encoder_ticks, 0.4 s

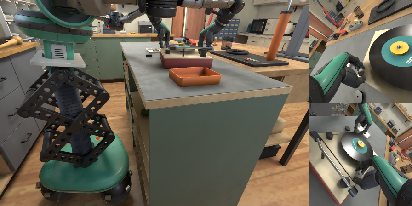R joints 95 40 -81 46 120 -86 -79, 618 -273 930, -1 1 -100, 9 100 0, 17, tips 23 31 124, 27 63 128, 6 63 123, -10 42 56, -22 42 51. L joints 83 13 -73 95 36 -108 89, 534 -19 929, 0 1 -100, -92 -39 0, 19, tips 15 -28 124, 24 -61 126, 6 -62 125, -10 -42 56, -22 -42 51. Torso joints 213. Base. Camera 18 -861 1057, 42 78 -47, 88 -47 1
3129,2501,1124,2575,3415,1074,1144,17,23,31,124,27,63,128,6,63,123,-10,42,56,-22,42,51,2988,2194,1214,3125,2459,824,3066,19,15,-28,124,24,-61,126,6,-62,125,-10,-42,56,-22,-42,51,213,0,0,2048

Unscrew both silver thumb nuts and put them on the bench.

3120,2622,1108,2790,3355,1262,1431,24,23,28,124,26,67,128,6,67,123,-10,41,56,-21,41,52,2987,2278,1212,3193,2508,981,2874,25,15,-24,124,24,-65,126,6,-66,125,-10,-42,56,-22,-42,51,214,0,0,2048
